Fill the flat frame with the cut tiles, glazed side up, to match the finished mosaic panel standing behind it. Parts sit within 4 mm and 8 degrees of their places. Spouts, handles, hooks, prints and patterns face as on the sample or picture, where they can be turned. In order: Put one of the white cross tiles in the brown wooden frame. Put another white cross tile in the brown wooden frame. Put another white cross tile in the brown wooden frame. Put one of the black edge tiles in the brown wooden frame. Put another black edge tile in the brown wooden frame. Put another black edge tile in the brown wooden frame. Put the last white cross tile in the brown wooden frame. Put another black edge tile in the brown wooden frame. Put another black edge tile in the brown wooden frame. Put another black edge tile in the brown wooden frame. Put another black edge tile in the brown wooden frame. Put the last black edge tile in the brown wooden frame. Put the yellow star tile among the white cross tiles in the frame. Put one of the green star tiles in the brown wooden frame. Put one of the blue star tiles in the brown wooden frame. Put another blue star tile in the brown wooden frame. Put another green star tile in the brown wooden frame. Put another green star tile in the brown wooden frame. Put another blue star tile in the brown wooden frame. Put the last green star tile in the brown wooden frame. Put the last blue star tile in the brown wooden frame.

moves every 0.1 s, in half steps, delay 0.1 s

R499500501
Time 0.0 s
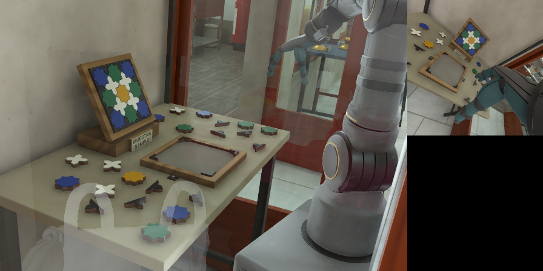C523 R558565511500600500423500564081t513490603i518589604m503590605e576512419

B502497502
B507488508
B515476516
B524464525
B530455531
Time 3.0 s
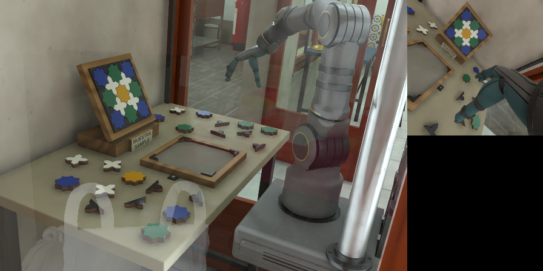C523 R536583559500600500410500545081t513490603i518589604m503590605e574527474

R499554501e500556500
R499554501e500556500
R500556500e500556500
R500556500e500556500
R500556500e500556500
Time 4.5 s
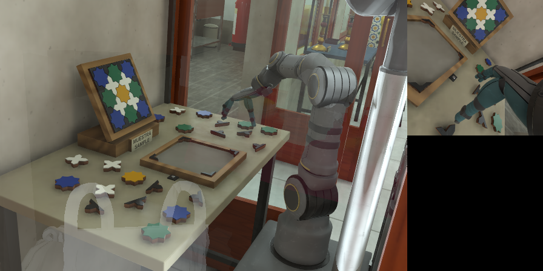C523 R536613559500600500410500545081t513490603i518589604m503590605e574560473

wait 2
Rm500499500
Ri498500500m500487500
Ri497500500m500460488
Ri496500500m501453471
Rm502463460
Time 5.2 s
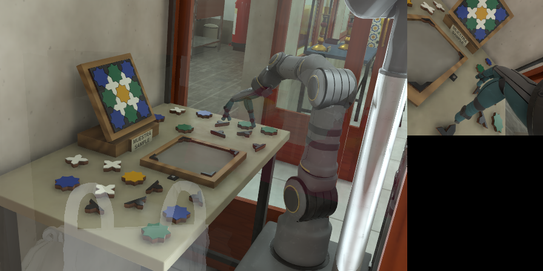C523 R536613559500600500411500545074t513490603i516589604m503563601e574561473

Ri498500500m502483468
hold
hold
hold
R484500488500496500500t500505501i499495501m500500499
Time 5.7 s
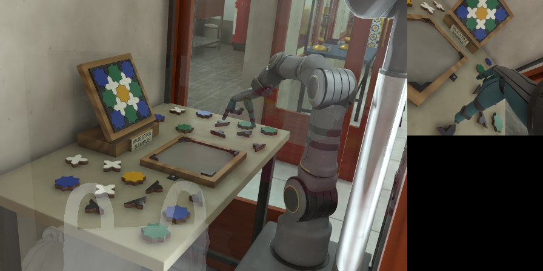C523 R536613559500600500411500545061t513490603i513589604m505537563e574561473

R465500473500492500500t500511501i500489501
R433500449500486500500t500512501i500489501
R409500430500482500500t500513500i500488500
R389502417500476500500t500511500i500494500
R380502409500474500500t500511500i500488500m500500499
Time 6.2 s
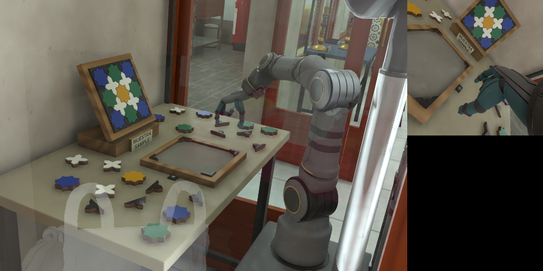C523 R526613551500600500408500538039t513504605i513575605m505537563e575561470

R376504407500474500500t500503500i500498500m500499500
R373504407499474501500t500506500i500493500m500500499
R372506409499474501500t500499500i499500500m500500501
R370508410499472501500
R371510413500472500500t500498500i500501500
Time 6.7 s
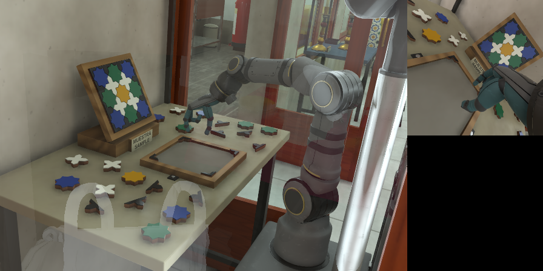C523 R502614533500600500402500521028t513511605i513567605m505537562e575561468

R369510415500472500500
R366512418500474500500
R365514422499474501500m500500499
R363520428499474501500
R363526433499474501500
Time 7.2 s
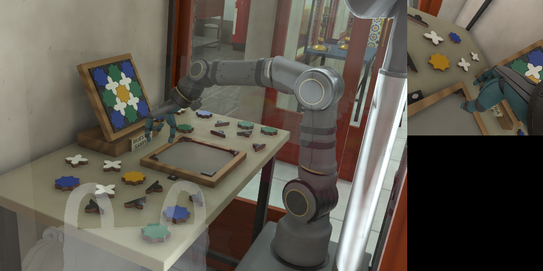C523 R476616517501600500400501503030t513510605i513568605m505537563e568561474

R363538448499474501500
R372550461500476503500
R403554478500482503500
R436552490
R467538500
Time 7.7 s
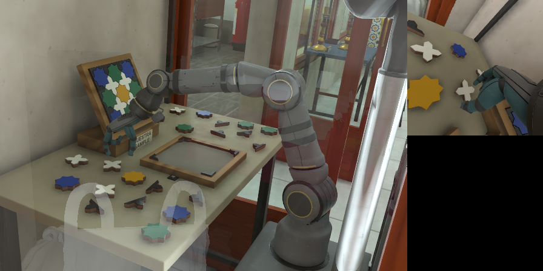C523 R452624507500600500401500487030t513510605i513568605m505537562e552566485

R485526502500498500500
hold
hold
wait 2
R500510503t500503500i500497500
R500518503499500501500t500505500i500495500
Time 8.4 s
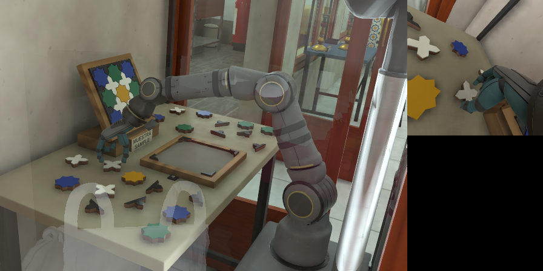C523 R449629507500600500401500486030t513510605i513568605m505537562e547568488

R500522503i500495500
R499518501t500505500i500495500
R500512500t500504500i500495500
Rt500504500i500495500
Rt500504500i500495500
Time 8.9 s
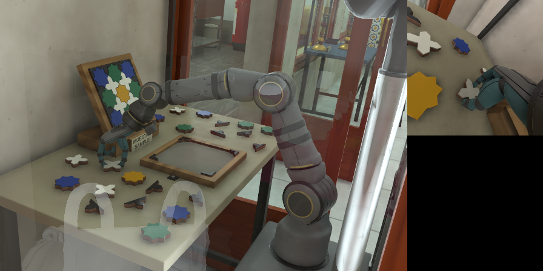C523 R449632507500600499401500486021t513516605i513562605m505537562e547569489

Rt500504500i500495500
Rt500501500i500499500
R500496503t500504499i501496499
R501480501t500509498i501492498m500500498
R507458501t500511497i501489497m500500497
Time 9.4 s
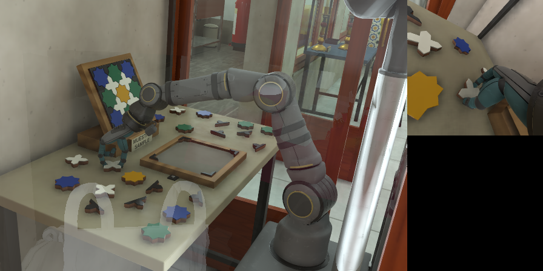C523 R449632507500600499401500486016t513518605i513558605m505537562e547569489

R535438500500496500500
R571430503500492500500t501511498i501489497m500500497
R607442514500488500500m500500497
R631462529500486500500
R641482545500484500500m500500497
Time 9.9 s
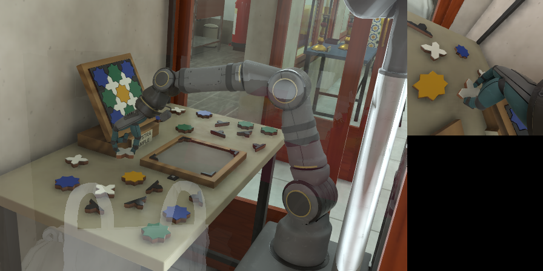C523 R460621508499600500402499482015t513520604i512557605m505537557e554565485

R644494556500484500500
R639502565499482499500
R630510568499484499500m500500498
R601518555499488499500
R570524540500492500500
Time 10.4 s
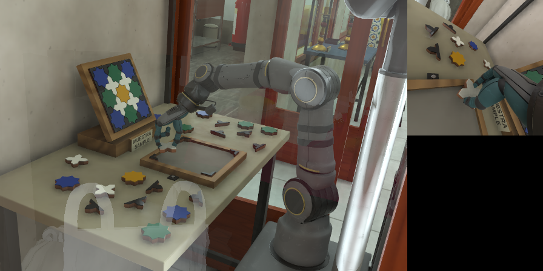C523 R486621520499600500404499471015t513520604i512557605m506537554e567561477

R539522522
R520518513m500501499
R509510508500498497500
hold
hold
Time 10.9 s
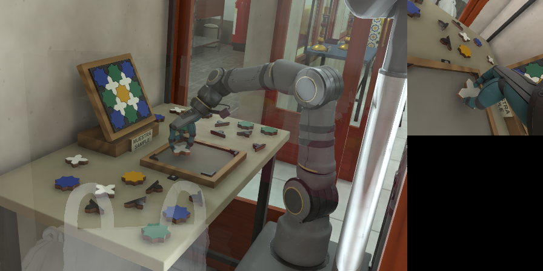C523 R494624524499600500405499469015t513520604i512557605m506538553e568561477

hold
hold
R500504500500498500500
R500510500
R500516500
R500522500
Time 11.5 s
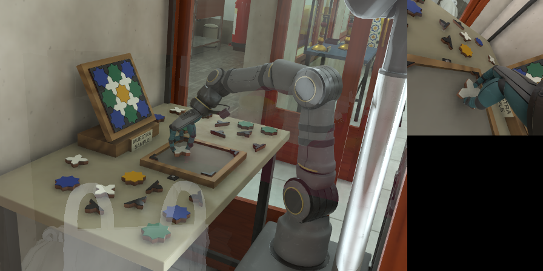C523 R494625524500600500405500468015t513520604i512557605m506538553e568561478

R500522500
R500518500
R501512501
R501508501
hold
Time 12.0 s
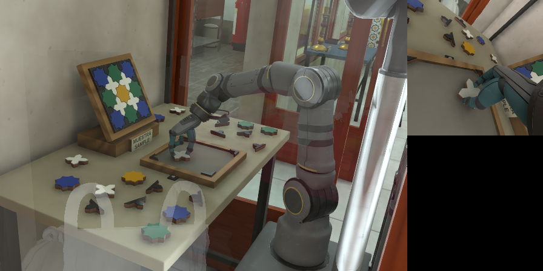C523 R494629524500600500405500468015t513520604i512557605m506538553e567561479

R499502501
hold
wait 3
Rt500505499i501494499
Rt499500500i500499500
Rt500499500i500501500
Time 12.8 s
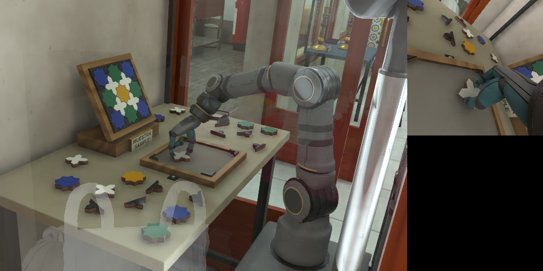C523 R494629524500600500405500468015t513520604i512557605m506538553e567561479

Rt500499500i500502500
Rt500498500i500502500
Rt500497500i500503500
R500498500t500491500i500509500m500499504
R500494500m500500505
R500480500t500495500m500500505
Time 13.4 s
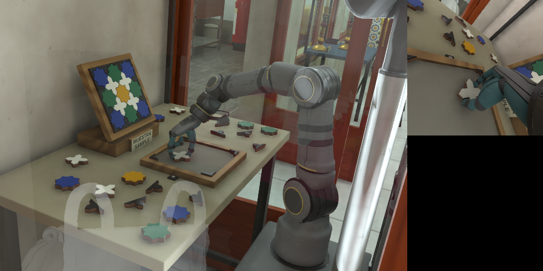C523 R494629524500600500405500468025t512513605i512564605m506537555e567561479

R496466496m500500505
R475458474500502500500m500500504
R452456445500506500500m500499504
R429466418500508500500
R417478401500510500500
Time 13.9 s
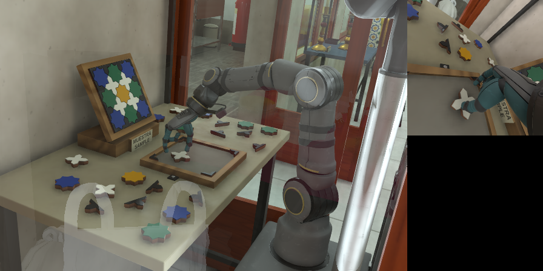C523 R490623519500600500405500469030t512510605i512568605m506537562e568561477

R409490395500510500500
R408496391500510500500
R406498389501512501500
R406500389500512503500
R406502389500512503500
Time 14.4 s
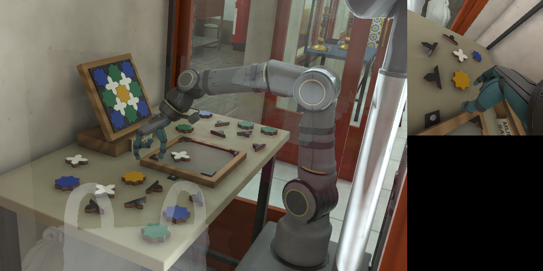C523 R473621498501600501403501476030t512510605i512568605m506536562e567561474

R408504391499510501500
R409514395499510501500
R418524403499510501500
R439534427
R463538455
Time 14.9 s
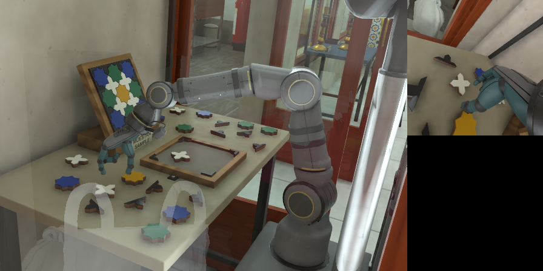C523 R455623478500600500401500483030t512510605i512568605m506536562e558563477

R482530481
R493522493
hold
hold
hold
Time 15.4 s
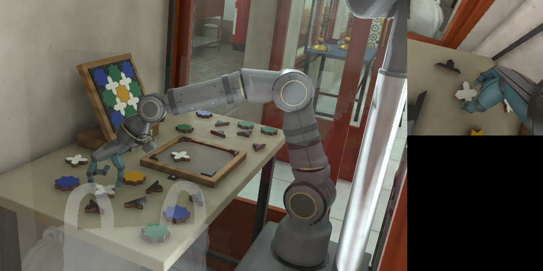C523 R452629473500600500401500484030t512510605i512568605m506536562e554564478

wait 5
R500500503
hold
hold
hold
R500508500500502500500t500503500i500497500
R500518500t500505500i500495500
R500522500e493504510
R499520501t500505500i500495500
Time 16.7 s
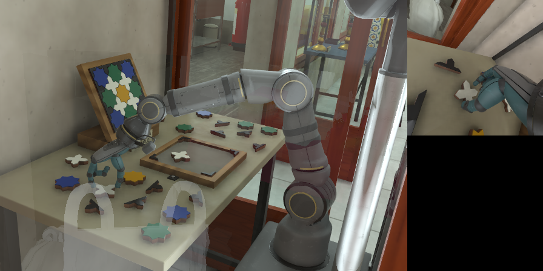C523 R452630473500600500401500485027t512512605i512566605m506536562e553564478

Rt500504500i500495500
Rt500504500i500495500
Rt500504500i500495500
R501500501t500505500i500495500
Rt500502500i500497500
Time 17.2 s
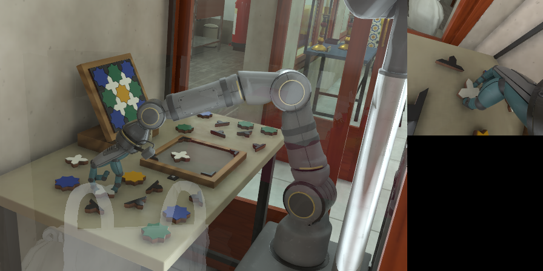C523 R452632473500600500401500485017t513518605i512559605m506536562e553565480

R501496501t501504499i501496499
R501480501t501508498i502492498m500500498
R504460504m500500497
R526438522500498500500t500509498i501491498
R553430543500496500500m500500497
R585442565500494500500m500500497
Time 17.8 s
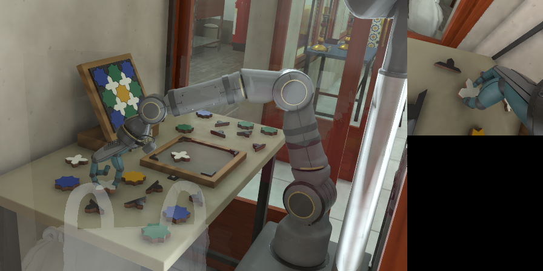C523 R452628474500600500401500485015t513519604i513558605m506536560e555564479

R605462581499492499500i501491498
R617480589499490499500t501510498i501490498m500500497
R621492593499490499500t501511498i501489497
R623496594500488500500m500500497
R623500594500488500500
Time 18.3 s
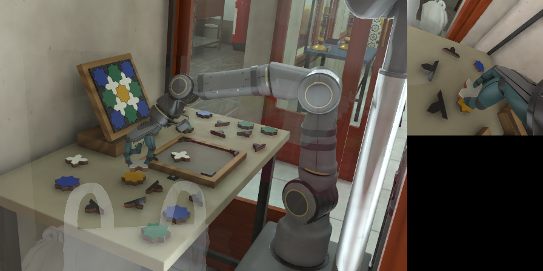C523 R471620489500600500402500480015t513520604i513557605m506536556e569561470

R624500595500490500500m500501498
R624502595500490497500
R621506593500490497500
R615510587500490497500
R589518569
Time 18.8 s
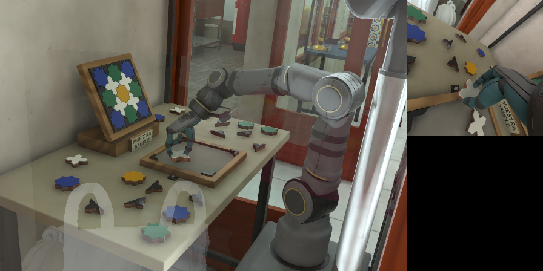C523 R495620507499600500404499473015t513519604i512557605m506537553e576561464

R563526547500494500500
R535524527
R519518515
R509510508500500497500
hold
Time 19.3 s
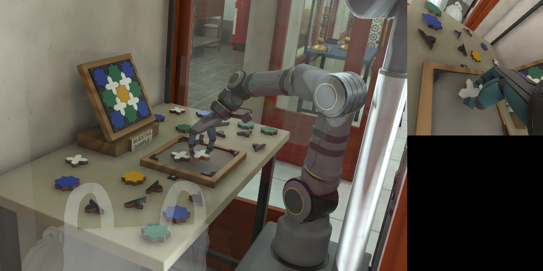C523 R508624516499600500405499469015t513519604i512557605m506537553e576561465

hold
R499500501
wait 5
R497500500
hold
hold
hold
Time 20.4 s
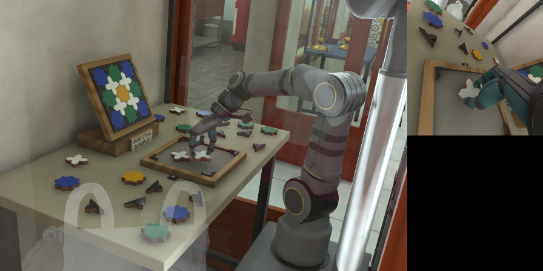C523 R508625517500600500405500469015t513519604i512557605m506537553e576561466

R501504501500498500500
R501508501499496501500
R501516501
R499520501
R499522501
R499518501
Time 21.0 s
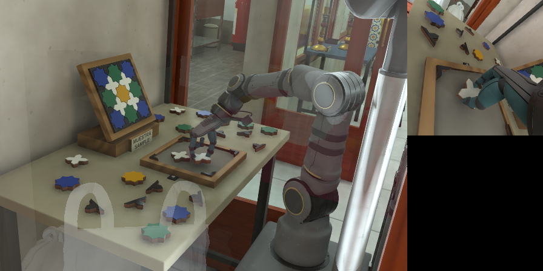C523 R508627517500600500405500468015t513519604i512557605m506537553e576561466

R499514501
hold
hold
hold
R500500500
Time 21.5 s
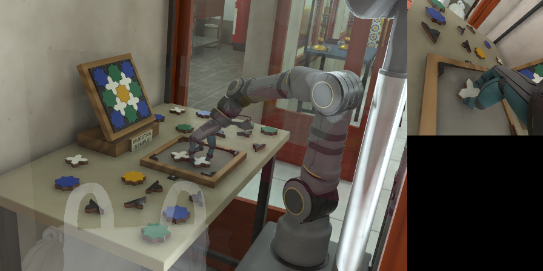C523 R508629517500600500405499468015t513519604i512557605m506537553e575561467

hold
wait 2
Rt501506499i501495499
Rt499500500i500499500
Rt500499500i500501500
Rt500498500i500501500
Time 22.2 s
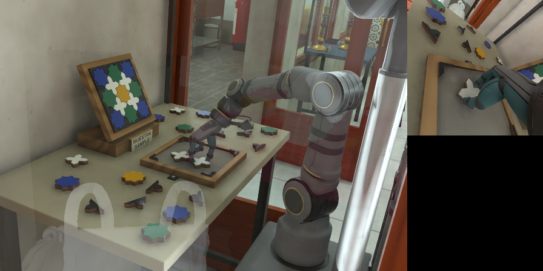C523 R508629516500600500405499468016t512518605i512558605m506537553e575561467

Rt500498500i500502500
Rt500497500i500503500
Rt500491500i500510500m500499503
R499494501t500493500m500500505
R499480501m500500506
R493464499501502499500m500500505
R464456486501514499500m500500504
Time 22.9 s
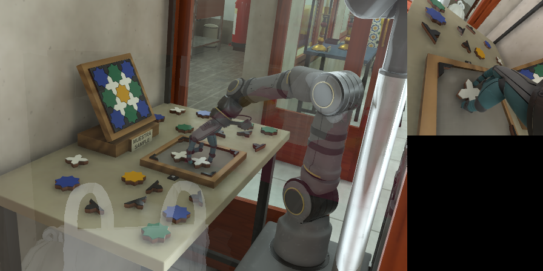C523 R508629517500600500405499468030t512510605i512568605m506537557e575561467

R431458472501528499500m500500503
R398470460500540500500
R381482458500548500500
R371492463499550501500
R366496469501552501500
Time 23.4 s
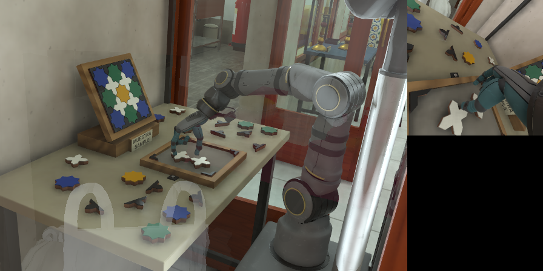C523 R495622512501600500401501485031t512509605i512569605m506537562e576561465

R365500476500552503500
R362500482501552501500
R361498489500552503500
R358498494500552503500
R359498503502552504500
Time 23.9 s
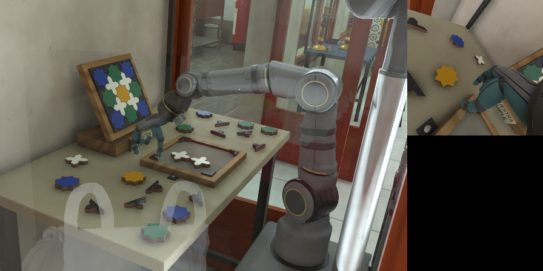C523 R470621506502600500402502519031t512509605i512569605m506537562e566561474

R359500509502552504500
R359502517503552503500
R361506521501552501500
R367516527501552501500
R377528528501548501500
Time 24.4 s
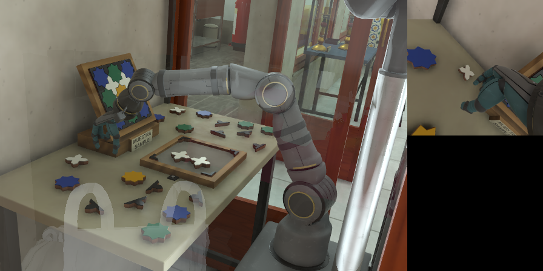C523 R442621507501600499414501551031t512509605i512569605m506537562e544570486

R409538522503536500500
R443544515503524500500
R472536510
R489526506
hold
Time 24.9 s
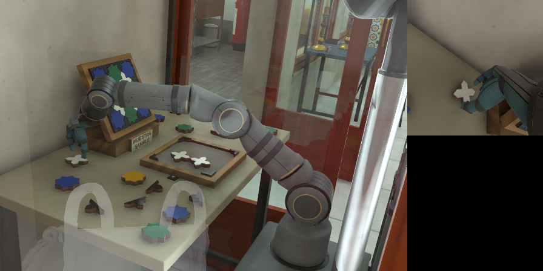C523 R425627511501600500429501570031t512509605i512569605m506537562e523587485

hold
hold
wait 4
R503498503
hold
hold
